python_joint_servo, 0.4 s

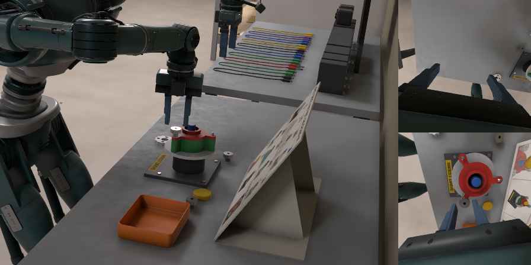R joints 100 30 -101 105 -83 82 153, 422 -84 975, -1 0 -100, 98 20 -1, 35. L joints 113 66 -102 101 -79 97 -145, 440 352 1062, 0 0 -100, 0 -100 0, 110. Torso joints 405. Base. Camera 841 -1533 1540, -22 90 -37, 96 27 8
right.servo_j([1.739, 0.518, -1.761, 1.840, -1.446, 1.430, 2.668])
right.gripper.move(0.035)
left.servo_j([1.968, 1.154, -1.785, 1.764, -1.386, 1.687, -2.536])
left.gripper.move(0.110)
torso.move(0.405)
base.move(0.000, 0.000, 0.000)

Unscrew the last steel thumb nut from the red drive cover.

right.servo_j([1.721, 0.512, -1.785, 1.844, -1.478, 1.404, 2.883])
